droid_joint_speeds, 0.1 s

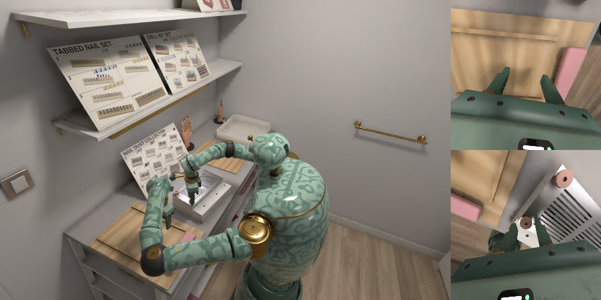R joints 98 5 -78 90 130 -127 87, 474 38 125, 0 0 -100, 67 -74 0, 36. L joints 97 45 -78 105 128 -121 3, 517 211 106, 0 0 -100, -99 13 0, 64. Torso joints 221. Base. Camera 12 754 971, 33 -77 -55, -90 -43 7

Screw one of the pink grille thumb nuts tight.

[0.39, 0.24, 0.08, 0.13, 0.56, -0.19, -0.33, 0.68, 0.00, 0.00, 0.00, 0.00, 0.00, 0.00, 0.00, 0.41, 0.000, 0.000, 0.000, 0.00]
